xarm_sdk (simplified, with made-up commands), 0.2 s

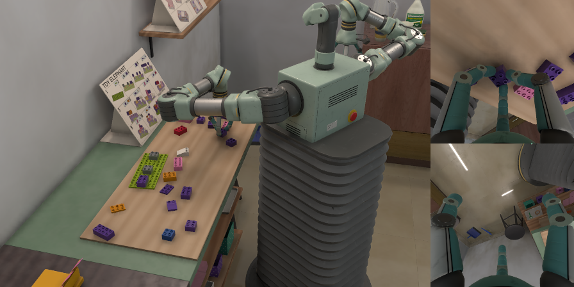R 261 -429 238, 0 0 -100, 37 93 0, 142, tips 0 -82 147, 71 41 147, -71 41 147. L 426 126 42, 0 0 -100, 98 22 0, 25, tips 0 16 144, 21 -10 146, -20 -9 146. Base. Camera -963 1225 1056, 68 -52 -52, -62 -78 -3
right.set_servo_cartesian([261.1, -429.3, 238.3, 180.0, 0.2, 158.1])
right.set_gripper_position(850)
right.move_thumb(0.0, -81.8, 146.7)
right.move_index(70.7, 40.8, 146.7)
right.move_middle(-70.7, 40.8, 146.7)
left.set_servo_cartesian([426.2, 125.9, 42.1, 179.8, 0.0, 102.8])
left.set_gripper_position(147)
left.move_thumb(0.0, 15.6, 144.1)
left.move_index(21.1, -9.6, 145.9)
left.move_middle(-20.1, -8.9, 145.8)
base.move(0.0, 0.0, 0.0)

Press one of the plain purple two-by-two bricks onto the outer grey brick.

right.set_servo_cartesian([260.9, -429.4, 238.3, 180.0, 0.3, 158.1])
left.set_servo_cartesian([430.0, 160.8, 65.0, 180.3, 0.1, 106.3])
left.set_gripper_position(57)
left.move_thumb(0.0, -4.6, 132.3)
left.move_index(-12.6, 6.3, 123.0)
left.move_middle(13.7, 6.8, 122.9)
base.move(0.1, 0.1, 0.0)
